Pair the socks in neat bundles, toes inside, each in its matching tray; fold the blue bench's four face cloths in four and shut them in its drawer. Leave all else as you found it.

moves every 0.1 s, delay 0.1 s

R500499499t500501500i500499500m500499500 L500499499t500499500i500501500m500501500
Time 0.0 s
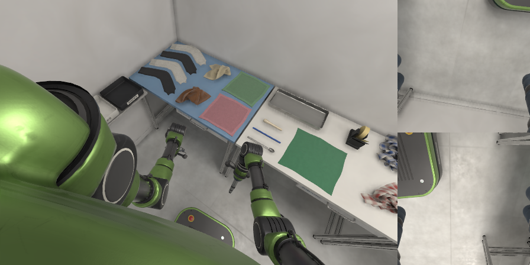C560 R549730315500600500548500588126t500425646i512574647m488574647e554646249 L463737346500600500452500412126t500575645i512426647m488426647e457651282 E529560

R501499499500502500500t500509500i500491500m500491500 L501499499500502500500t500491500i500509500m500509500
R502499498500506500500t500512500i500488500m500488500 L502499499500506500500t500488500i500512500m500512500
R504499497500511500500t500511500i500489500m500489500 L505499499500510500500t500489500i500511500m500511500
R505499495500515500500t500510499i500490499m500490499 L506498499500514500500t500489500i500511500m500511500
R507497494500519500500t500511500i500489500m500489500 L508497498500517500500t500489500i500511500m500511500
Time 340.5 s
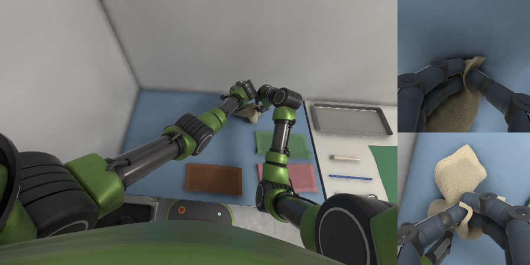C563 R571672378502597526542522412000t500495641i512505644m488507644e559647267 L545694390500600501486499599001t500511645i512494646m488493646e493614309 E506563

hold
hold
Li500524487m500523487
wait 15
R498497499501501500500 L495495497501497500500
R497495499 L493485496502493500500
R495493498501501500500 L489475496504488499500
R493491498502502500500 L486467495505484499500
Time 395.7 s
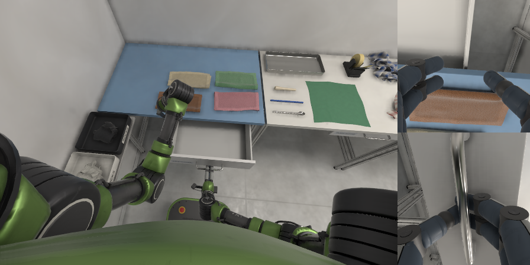C563 R513726315510518598502402518000t500497642i512500644m488500643e571649234 L465677364501599510401500510043t500531646i512470647m488470647e454647279 E506563

hold
hold
hold
R500499493
R500499488
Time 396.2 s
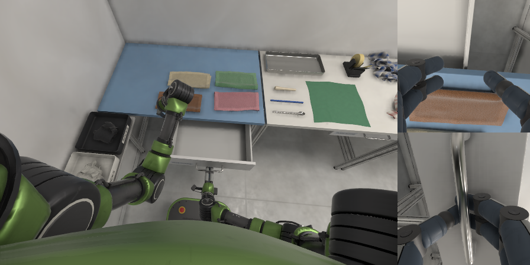C563 R512726313510519598501402519000t500497642i512500644m488500643e572649234 L465677364501599510401500510043t500531646i512470647m488470647e454647279 E506563

R499499484
R499499483
hold
R500499492
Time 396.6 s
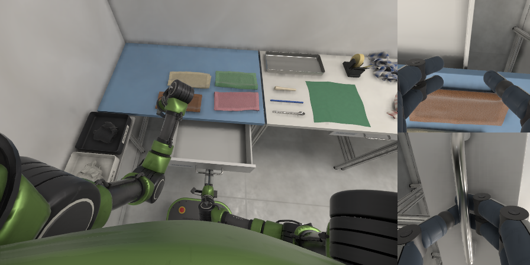C563 R512726309510519598502402519000t500497642i512500644m488500643e573648235 L465677364501599510401500510043t500531646i512470647m488470647e454647279 E506563

hold
hold
hold
R500499492
R500499488
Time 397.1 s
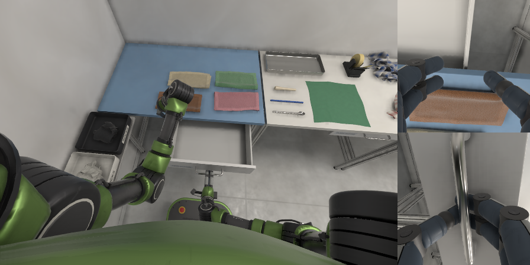C563 R512726308510519598501402519000t500497642i512500644m488500643e574648235 L465677364501599510401500510043t500531646i512470647m488470647e454647279 E506563

R499499484
R499499484
R499499487
R500499492
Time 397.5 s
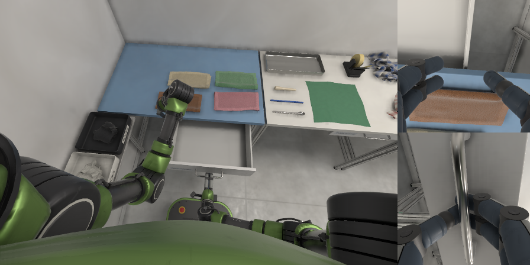C563 R512726305510519598501402519000t500497642i512500644m488500643e575648236 L465677364501599510401500510043t500531646i512470647m488470647e454647279 E506563

hold
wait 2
R500499493
R499499488
R499499484
